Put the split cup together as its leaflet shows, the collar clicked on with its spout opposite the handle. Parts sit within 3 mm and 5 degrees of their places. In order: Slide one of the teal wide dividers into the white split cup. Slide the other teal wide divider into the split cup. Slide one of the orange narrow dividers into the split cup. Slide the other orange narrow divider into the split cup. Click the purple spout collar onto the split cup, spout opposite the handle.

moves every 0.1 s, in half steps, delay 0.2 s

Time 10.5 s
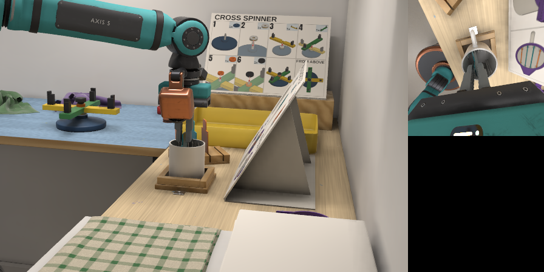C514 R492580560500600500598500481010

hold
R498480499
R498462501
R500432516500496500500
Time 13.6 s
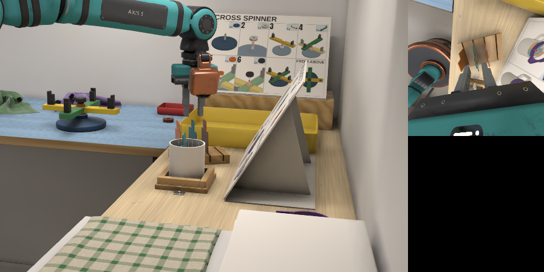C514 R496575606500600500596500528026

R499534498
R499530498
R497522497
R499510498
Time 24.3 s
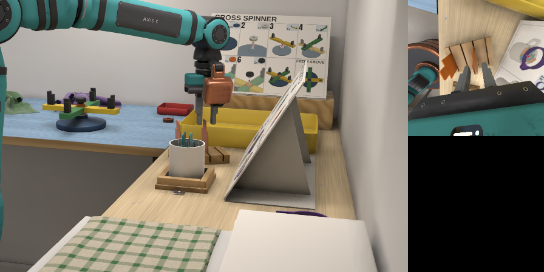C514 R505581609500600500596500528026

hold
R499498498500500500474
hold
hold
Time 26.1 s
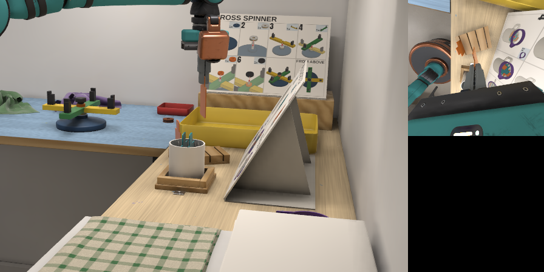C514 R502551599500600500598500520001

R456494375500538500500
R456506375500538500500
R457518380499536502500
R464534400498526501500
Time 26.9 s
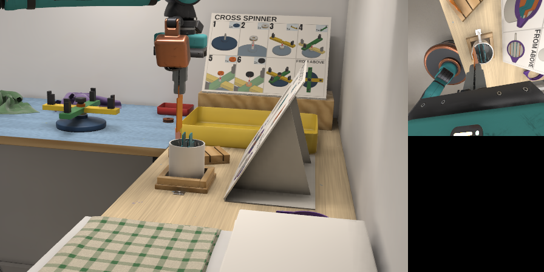C514 R488554562500600500598500482001

R498510499
hold
hold
hold
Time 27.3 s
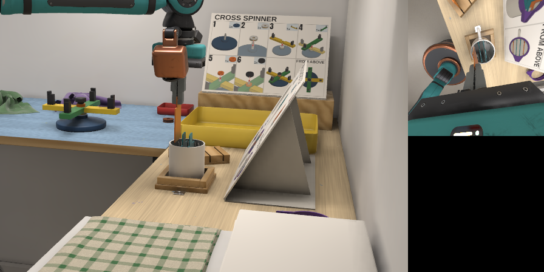C514 R488558560499600500598501482001

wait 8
R498500499501502498500
R498502499
R498506499500504500500
R498508499500504500500
R498510499
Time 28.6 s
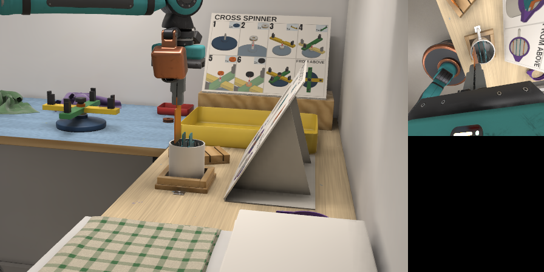C514 R488559560500600500598500481001

R498510499
R498510499
R498508499
R498506499
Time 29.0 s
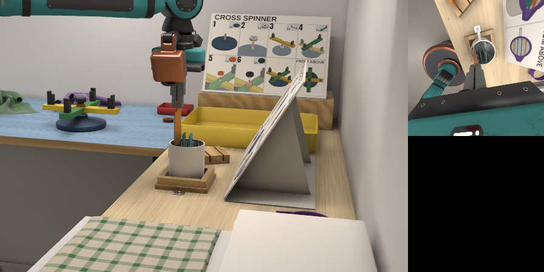C514 R488561560500600500598500479001

hold
hold
hold
R498512499
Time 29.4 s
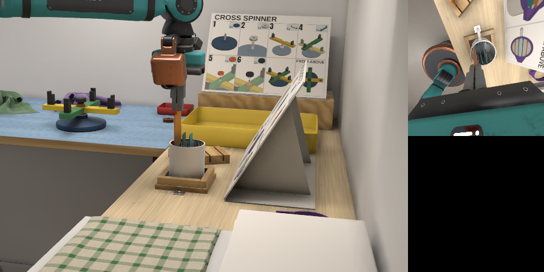C514 R488562560500600500598500479001

R498530499
R498552499
R498564499
R498566499
R498560499
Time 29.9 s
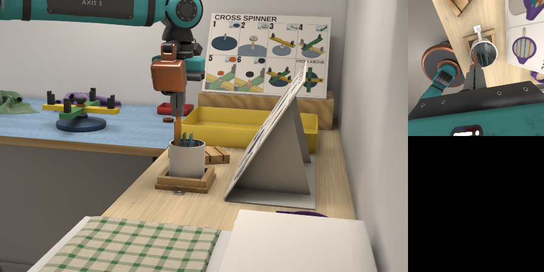C514 R488567560500600500598500479001

R498544499
R498528499500500500510
R498514499500500500507
hold
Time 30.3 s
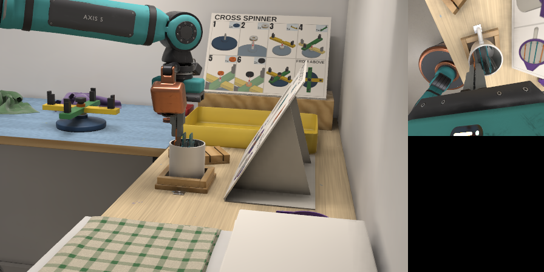C514 R488578560500600500598500479001

hold
hold
hold
hold
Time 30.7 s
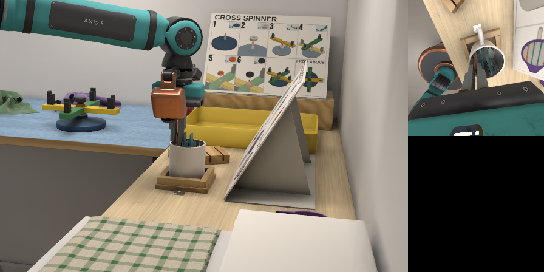C514 R488580560500600500598500479006

R498482499
R498464501
R498436514500496500500
R498420531500488500520
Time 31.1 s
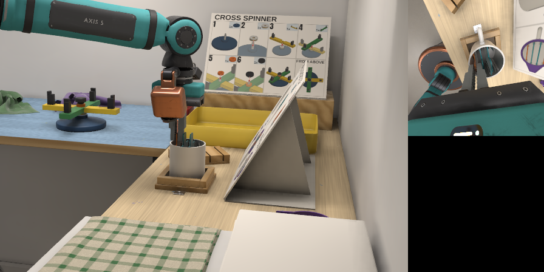C514 R488579560500600500598500479006

R498428566500476500500
R496450596500466500500
R495478621500460500500
R495492627500458500500
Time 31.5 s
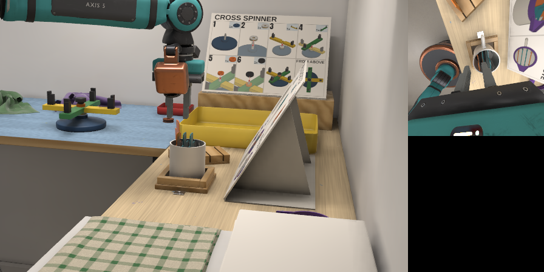C514 R488568565500600500599500485026

R497506628502458501500
R497516624502460501500
R496532605502466501500
R496544582502474501500
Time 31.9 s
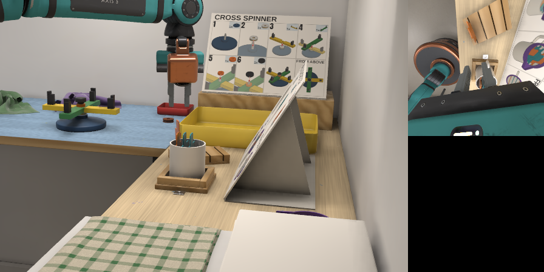C514 R488565590500600499599500513026

R497544549502484501500
R498536522
R498518506
hold
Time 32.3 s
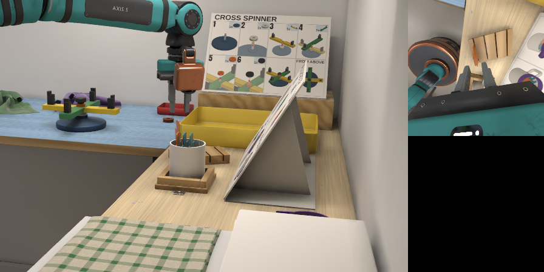C514 R487573604500600499596501528026

hold
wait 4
R497498495
hold
hold
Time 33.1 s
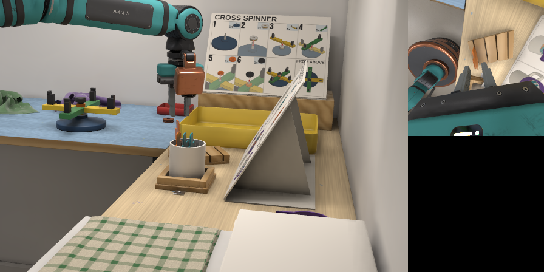C514 R487574604500600500596500528026

hold
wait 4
R499506498
R498516499
R498528499
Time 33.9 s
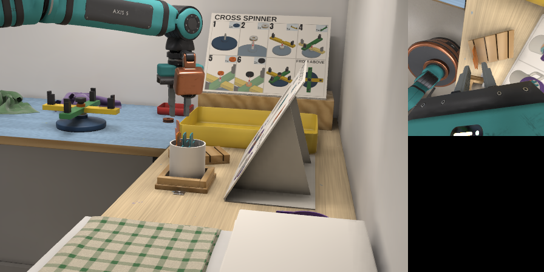C514 R487575604500600500596500528026

R500534500
R501530498
R499522498
R499510498
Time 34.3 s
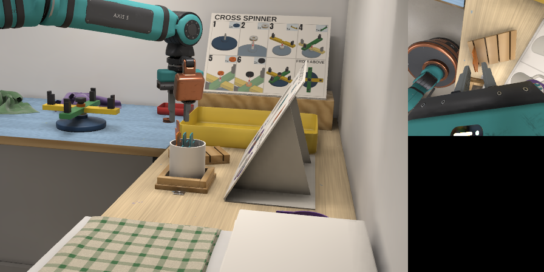C514 R487579604500600500596500528026

hold
hold
R499498498500498500474
hold
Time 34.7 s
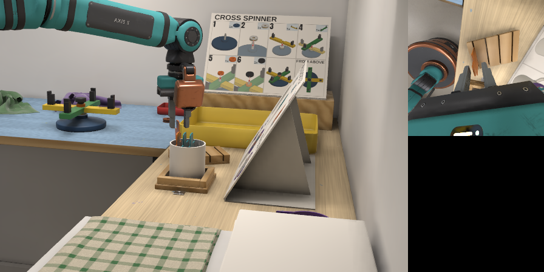C514 R487582604500600500596500528026

hold
hold
hold
hold
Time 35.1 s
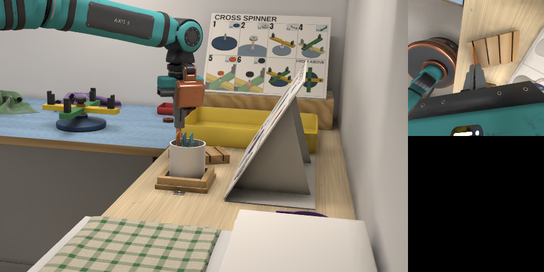C514 R487582604500600500596501529001

R498484499
R498464499
R498432499
R497404497
R498386491
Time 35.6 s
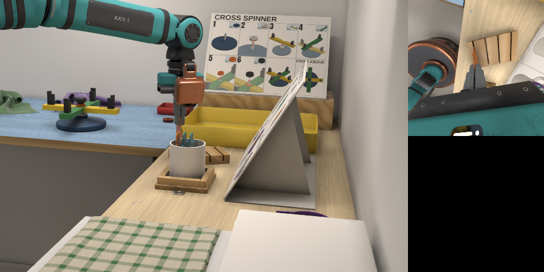C514 R487579604500600500596500529001

R501380482500502500500
R510388457500512500500
R517404432500522500500
R523430405500532500500
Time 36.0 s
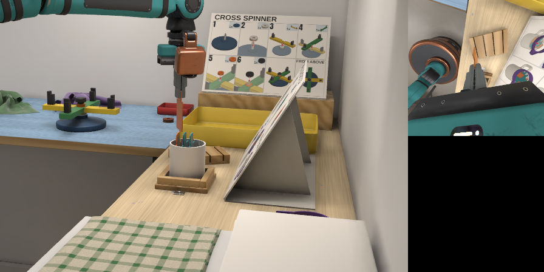C514 R488560602500600500596500528001

R527456389500538500500
R529478381500542500500
R528494377500542500500
R528508377498540499500
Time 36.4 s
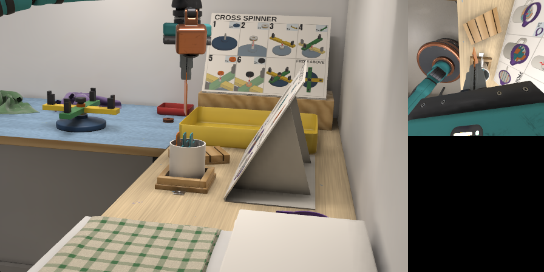C514 R492548586500600500600500509001

R529522383498538499500
R523536403498528499500
R516548428498516499500
R507546458
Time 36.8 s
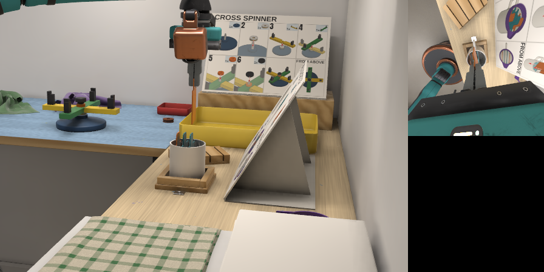C514 R497550565499600501599501485001

R503538480498502499500
R500520494
hold
hold
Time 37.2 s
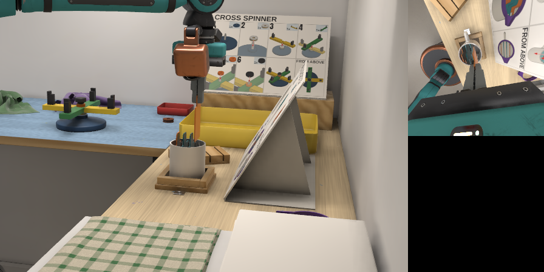C514 R499558558499600500598501480001

hold
hold
hold
R498500501
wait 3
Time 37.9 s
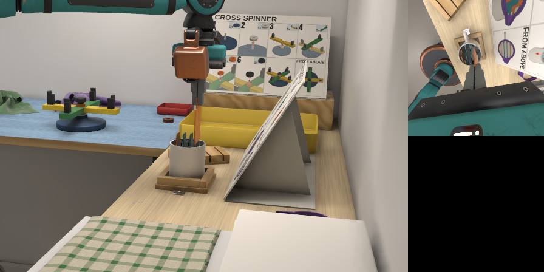C514 R499558558500600500598500480001

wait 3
R500498500
R501502498
R502504499500502500500
R501508498
R498510499
R498510499
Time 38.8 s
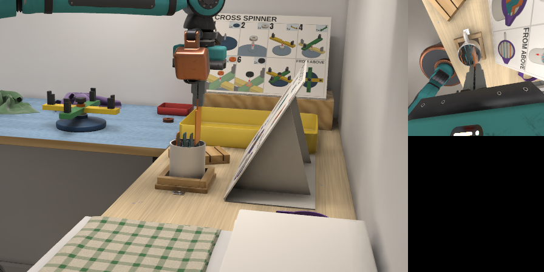C514 R500559558500600500598500480001

R498510499
R498508499
R498506499
hold
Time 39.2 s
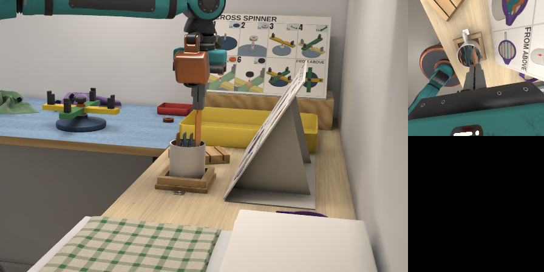C514 R500561558499600500598500479001

hold
hold
R498514499
R498530499
R498552499
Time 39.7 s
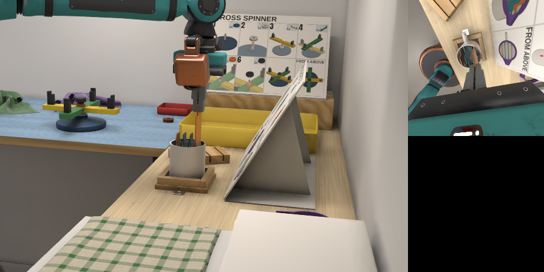C514 R500562558499600500598500479001

R498564499
R498566499
R498560499
R498544499
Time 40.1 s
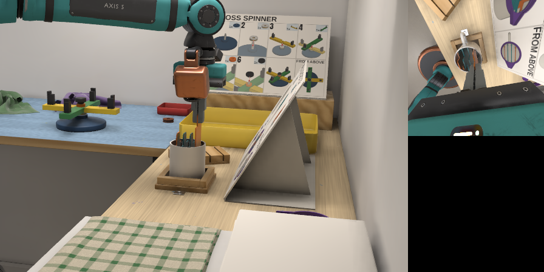C514 R500570558499600500598501479001

R498528499501500498510
R498514499501500498507
hold
hold
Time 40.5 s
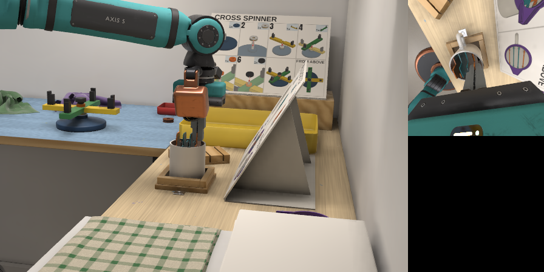C514 R500579558499600500598501479001

hold
hold
hold
R499482498
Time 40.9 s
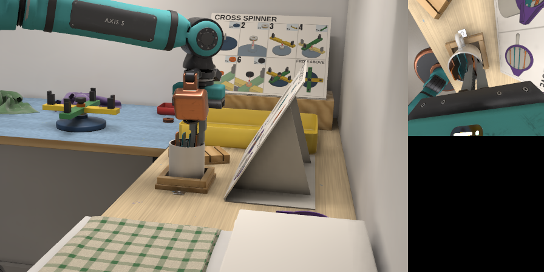C514 R500580558500600500598500479006

R498464493
R499442473500496500500
R500436448500490500540
R501454415500478500540
R501484392500466500540
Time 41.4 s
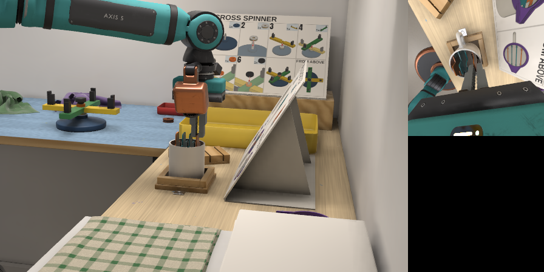C514 R500575557500600500598500480006

R502508380500458500540
R505516379498454499540
R509520380498454499532
R516522382498454499500
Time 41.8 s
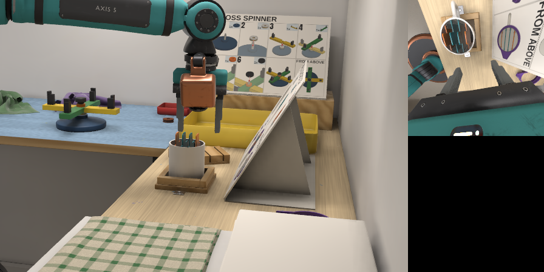C514 R500570540500600501600500497078

R529524388498454499500
R546526395498454499500
R566528406498454499500
R581530419498454499500
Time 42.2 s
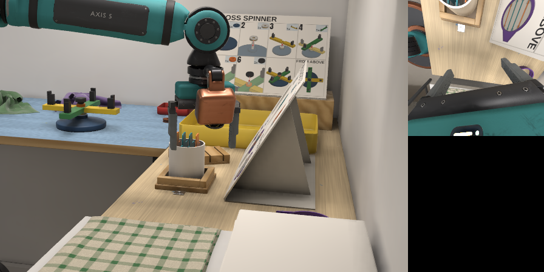C514 R503574520500600501597500525110

R595532435498454499500
R603532452498454499500
R610530464499454498500
R614528472499454498500
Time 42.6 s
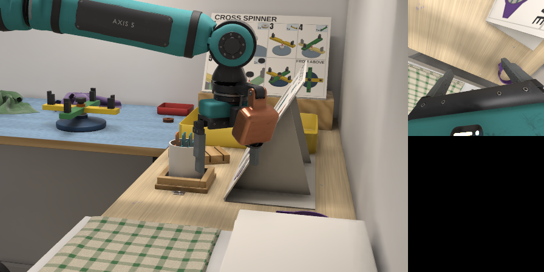C514 R517579505499600501586500551110

R615530474499456498500
R612534477500460500500
R599544480500472500500
R577552484
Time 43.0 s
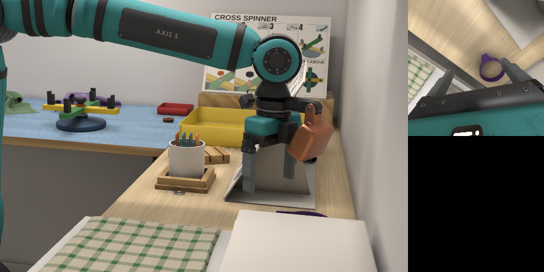C514 R537585499500600500568500573110

R546548490
R498496501
hold
hold
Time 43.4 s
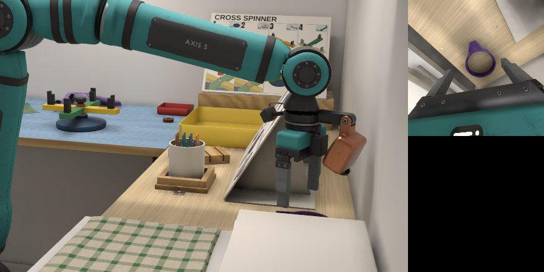C514 R547589497501600500559500581110

hold
hold
R500498500497492495500
R502500499495482488500
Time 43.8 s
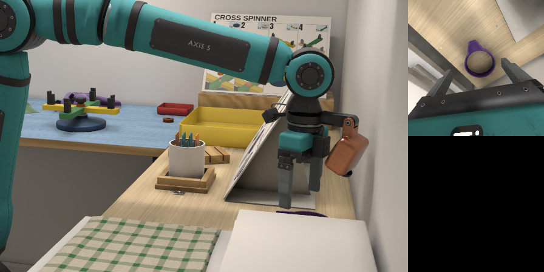C514 R548590497500600500559500581110

R507506498493474481500
R511512497490468476500
R515520498489468474500
R517522499486468475500
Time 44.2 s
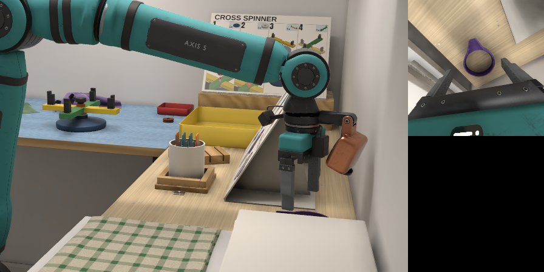C514 R549590496506600498551499586110

R515520500489474480500
R511514499490478485500
R506508500494488490500
hold
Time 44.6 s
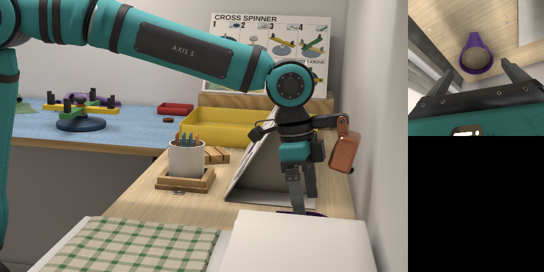C514 R552594496521598493534499594110

hold
hold
hold
hold
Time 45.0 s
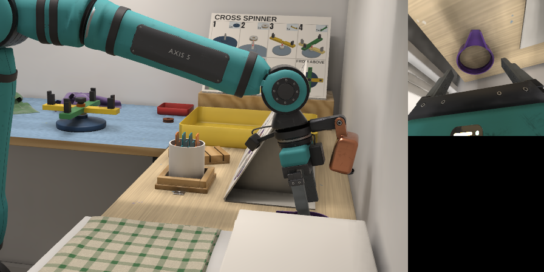C514 R553595496525596492529500596110

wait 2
R498506499500500500494
R498518499
R498532499
R498538501
R498532501
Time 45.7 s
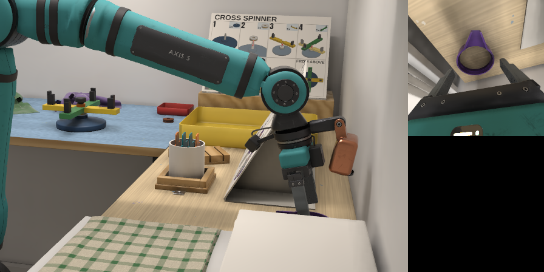C514 R553597496525596492529500596104

R498524501
hold
hold
hold
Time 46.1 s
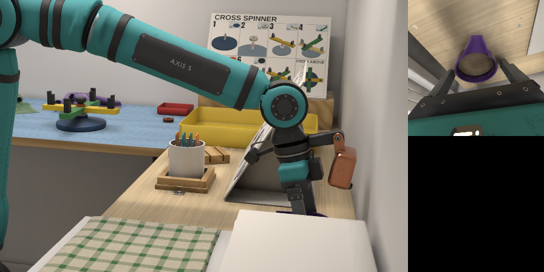C514 R553602496525596492529500596104

R498498499500500500460
R498498499500500500460
R498498501500500500460
R498498501500500500490
